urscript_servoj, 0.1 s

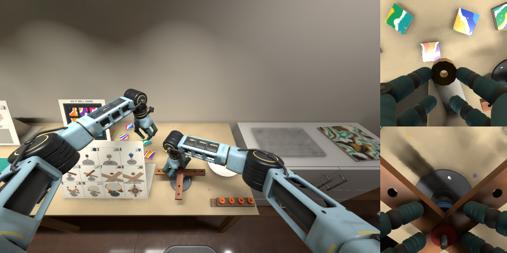R joints 63 -1 -84 67 -117 84 -68, 459 64 95, 0 0 -100, 71 -71 0, 37, tips 19 -26 111, 19 26 111, -19 26 111, -19 -26 111. L joints 76 31 -74 64 -105 92 -79, 592 224 207, 0 1 -100, -34 -94 -1, 25, tips 18 21 132, 19 -21 131, -19 -16 130, -19 15 130. Torso joints 792. Base. Head 0 43. Camera 138 2 697, 73 0 -68, 0 -100 0
servoj([1.1008, -0.0123, -1.4748, 1.1611, -2.0451, 1.4719, -1.1842]) # right
rq_move(172) # right
set_thumb([0.019, -0.026, 0.111]) # right
set_index([0.019, 0.026, 0.111]) # right
set_middle([-0.019, 0.026, 0.111]) # right
set_ring([-0.019, -0.026, 0.111]) # right
servoj([1.3212, 0.5403, -1.2936, 1.1116, -1.8355, 1.6050, -1.3826]) # left
rq_move(198) # left
set_thumb([0.018, 0.021, 0.132]) # left
set_index([0.019, -0.021, 0.131]) # left
set_middle([-0.019, -0.016, 0.130]) # left
set_ring([-0.019, 0.015, 0.130]) # left
set_torso([0.792])
set_base([0.000, 0.000, 0.0000])
set_head([0.0011, 0.7505])

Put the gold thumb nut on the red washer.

servoj([1.1187, -0.0024, -1.4632, 1.1933, -2.0335, 1.4988, -1.1708]) # right
set_thumb([0.019, -0.028, 0.111]) # right
set_index([0.019, 0.027, 0.111]) # right
set_middle([-0.019, 0.027, 0.110]) # right
servoj([1.3213, 0.5410, -1.2934, 1.1133, -1.8355, 1.6052, -1.3818]) # left
rq_move(232) # left
set_thumb([0.018, 0.014, 0.129]) # left
set_index([0.018, -0.010, 0.128]) # left
set_middle([-0.019, -0.012, 0.129]) # left
set_ring([-0.019, 0.010, 0.129]) # left
set_base([0.000, 0.000, -0.0001])
